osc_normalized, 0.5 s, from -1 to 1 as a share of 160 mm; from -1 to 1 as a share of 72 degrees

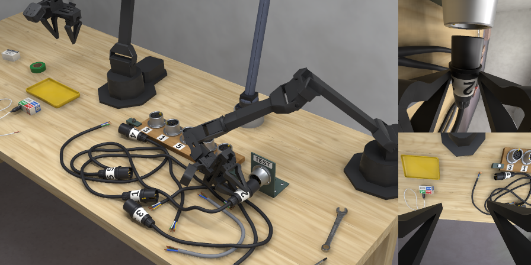R 300 -471 320, -3 -2 -100, 1 100 -2, 66. L 393 196 63, 18 87 -46, 9 45 89, 35. Camera 1398 772 1069, -67 -47 -57, -55 84 -5

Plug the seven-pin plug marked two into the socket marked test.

[0.000, 0.000, 0.000, 0.000, 0.000, 0.000, -1.00, -0.061, -0.012, 0.021, 0.040, -0.031, 0.015, 0.07]
